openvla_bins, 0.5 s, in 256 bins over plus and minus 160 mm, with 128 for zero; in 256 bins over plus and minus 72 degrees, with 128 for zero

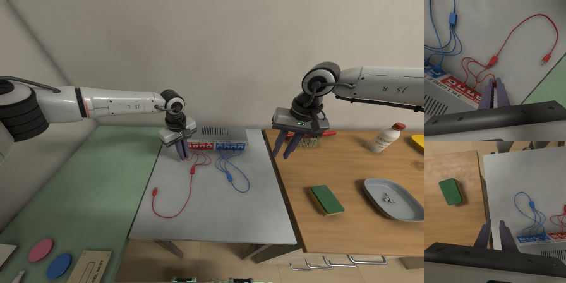R 241 42 501, 0 70 71, -96 -19 19, 25. L -121 63 610, 0 70 72, -75 48 -46, 9. Base. Head 1 46. Camera 528, 0 -70 -72

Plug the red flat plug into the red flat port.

128 128 128 128 128 128 50 135 111 148 127 176 177 0 128 128 128 128 128
